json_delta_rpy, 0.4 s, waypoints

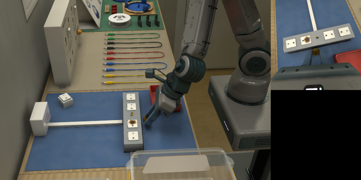R 458 185 34, 50 -7 -86, -16 -99 -2, 25. Base. Camera 553 948 718, -5 -80 -60, -100 7 -1

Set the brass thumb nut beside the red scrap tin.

{"arm": {"position": {"x": -13.9, "y": -1.9, "z": 9.7}, "rotation": {"roll": 5.2, "pitch": 20.7, "yaw": -5.1}, "grip": 0.00}}
